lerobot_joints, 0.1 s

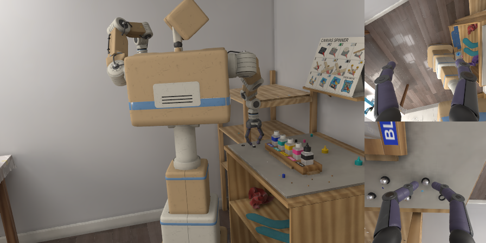R joints 72 13 -123 28 -55 22 7, 482 -334 41, -1 0 -100, -34 94 0, 27, tips 0 -22 146, 0 22 147. L joints 138 13 -142 73 -72 54 -134, 455 280 450, 0 0 -100, 0 -100 0, 126, tips 0 75 146, 0 -74 147. Torso joints 629. Base. Camera -1441 -236 679, 96 16 -24, 15 -99 -8
{"right_j1.pos": 72.4, "right_j2.pos": 12.9, "right_j3.pos": -123.5, "right_j4.pos": 27.7, "right_j5.pos": -54.9, "right_j6.pos": 22.1, "right_j7.pos": 7.1, "right_grip.pos": 22, "right_thumb_x.pos": 0.0, "right_thumb_y.pos": -22.3, "right_thumb_z.pos": 145.7, "right_index_x.pos": 0.0, "right_index_y.pos": 21.5, "right_index_z.pos": 146.8, "left_j1.pos": 138.3, "left_j2.pos": 13.4, "left_j3.pos": -141.5, "left_j4.pos": 72.7, "left_j5.pos": -71.7, "left_j6.pos": 54.5, "left_j7.pos": -133.7, "left_grip.pos": 100, "left_thumb_x.pos": 0.0, "left_thumb_y.pos": 74.6, "left_thumb_z.pos": 146.0, "left_index_x.pos": 0.0, "left_index_y.pos": -74.0, "left_index_z.pos": 146.6, "t1.pos": 628.9, "forward.pos": 0.0, "left.pos": 0.0, "turn_left.pos": 0.0}

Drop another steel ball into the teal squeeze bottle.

{"right_j1.pos": 69.5, "right_j2.pos": 8.7, "right_j3.pos": -130.3, "right_j4.pos": 19.7, "right_j5.pos": -51.2, "right_j6.pos": 29.2, "right_j7.pos": 9.1, "right_grip.pos": 15, "right_thumb_x.pos": 0.0, "right_thumb_y.pos": -18.3, "right_thumb_z.pos": 146.7, "right_index_x.pos": 0.0, "right_index_y.pos": 16.5, "right_index_z.pos": 146.8, "left_j1.pos": 138.3, "left_j2.pos": 13.4, "left_j3.pos": -141.5, "left_j4.pos": 72.8, "left_j5.pos": -71.7, "left_j6.pos": 54.5, "left_j7.pos": -133.6, "left_grip.pos": 100, "left_thumb_x.pos": 0.0, "left_thumb_y.pos": 74.6, "left_thumb_z.pos": 146.0, "left_index_x.pos": 0.0, "left_index_y.pos": -74.0, "left_index_z.pos": 146.6, "t1.pos": 628.9, "forward.pos": -0.1, "left.pos": -0.1, "turn_left.pos": 0.0}
